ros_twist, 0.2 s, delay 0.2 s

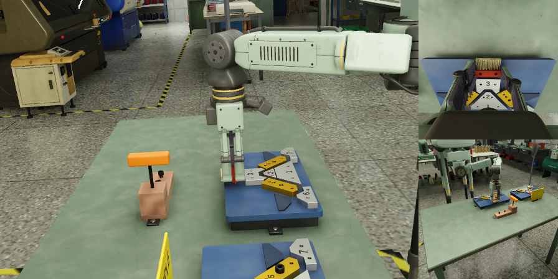R 643 166 65, 0 0 -100, 3 -100 0, 51. Base. Camera 632 1030 446, 6 -94 -34, -100 -4 -7

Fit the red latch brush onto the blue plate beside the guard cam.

twist: {linear: {x: 0.001, y: 0.001, z: -0.057}, angular: {x: 0.00, y: 0.00, z: 0.00}}
gripper: {position: 0.042}
cmd_vel: {linear: {x: 0.000, y: 0.000}, angular: {z: 0.00}}
